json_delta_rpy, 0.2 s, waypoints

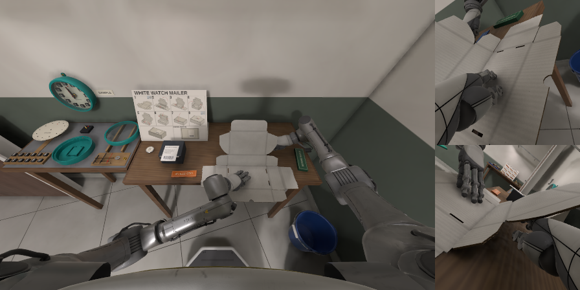R 654 -303 800, 0 31 -95, 1 95 31, 40, tips 30 105 101, 29 156 99, 5 166 110, -19 156 105. L 430 -82 786, 1 0 -100, -72 70 -1, 41, tips 31 -105 101, 29 -155 104, 5 -169 107, -19 -156 106. Base. Head 0 49. Camera 133 -2 1478, 66 0 -75, 0 -100 0

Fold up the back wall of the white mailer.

{"right": {"position": {"x": 0.0, "y": -0.2, "z": 0.3}, "rotation": {"roll": 0.1, "pitch": -0.1, "yaw": 0.1}, "thumb": {"thumb_x": -0.3, "thumb_y": 0.1, "thumb_z": 0.1}, "index": {"index_x": 0.7, "index_y": 0.4, "index_z": -0.2}, "middle": {"middle_x": 0.1, "middle_y": 0.0, "middle_z": 0.0}, "ring": {"ring_x": 0.0, "ring_y": 0.3, "ring_z": -0.3}}, "left": {"position": {"x": -1.2, "y": 2.1, "z": -5.2}, "rotation": {"roll": 1.6, "pitch": 2.0, "yaw": 0.3}, "grip": 0.25, "thumb": {"thumb_x": 0.0, "thumb_y": 1.1, "thumb_z": 1.2}, "index": {"index_x": -0.2, "index_y": 0.3, "index_z": 0.3}, "middle": {"middle_x": -1.0, "middle_y": 9.0, "middle_z": 11.0}, "ring": {"ring_x": 0.6, "ring_y": 4.2, "ring_z": 4.8}}, "base": {"forward": 0.0, "left": 0.1, "turn_left": 0.0}}
